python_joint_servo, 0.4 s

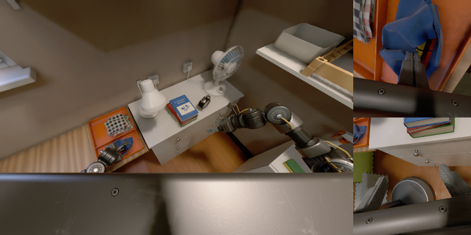R joints 22 47 -30 118 -69 -17 85, 433 -209 249, 23 60 -76, 69 -65 -30, 90. L joints -15 39 -31 107 13 -63 -25, 352 393 55, 42 25 -87, -74 -45 -49, 1. Torso joints 943. Base. Head 0 58. Camera 119 0 844, 53 0 -85, 0 -100 0
right.servo_j([0.382, 0.827, -0.520, 2.059, -1.210, -0.294, 1.475])
right.gripper.move(0.090)
left.servo_j([-0.268, 0.683, -0.535, 1.866, 0.220, -1.102, -0.439])
left.gripper.move(0.001)
torso.move(0.943)
base.move(0.000, 0.000, 0.000)
head.move(0.000, 1.014)

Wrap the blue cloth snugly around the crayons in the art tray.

left.servo_j([-0.312, 0.623, -0.247, 1.941, -0.211, -1.187, -0.285])
